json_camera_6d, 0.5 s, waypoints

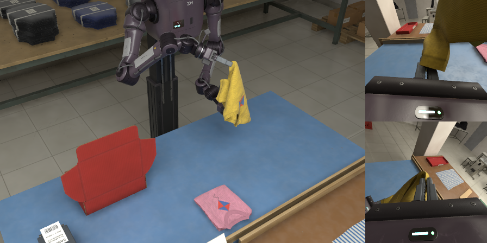R 202 -251 1721, 91 40 8, 2 15 -99, 4. L 295 -33 1995, 67 57 -47, -74 54 -40, 3. Base. Camera 1350, -1 -80 -60
{"right": {"position": [0.202, -0.251, 1.721], "rotation": [0.403, -0.905, -0.134, 0.018, 0.154, -0.988], "gripper": 0.004}, "left": {"position": [0.295, -0.033, 1.995], "rotation": [-0.018, -0.617, -0.787, -0.739, 0.539, -0.405], "gripper": 0.003}, "base": [0.000, 0.000, 0.000]}

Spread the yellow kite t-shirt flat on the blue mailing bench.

{"right": {"position": [0.187, -0.241, 1.716], "rotation": [0.405, -0.904, -0.134, 0.016, 0.153, -0.988], "gripper": 0.004}, "left": {"position": [0.324, -0.080, 1.984], "rotation": [-0.272, -0.476, -0.837, -0.786, 0.611, -0.091], "gripper": 0.006}, "base": [0.000, 0.000, 0.000]}
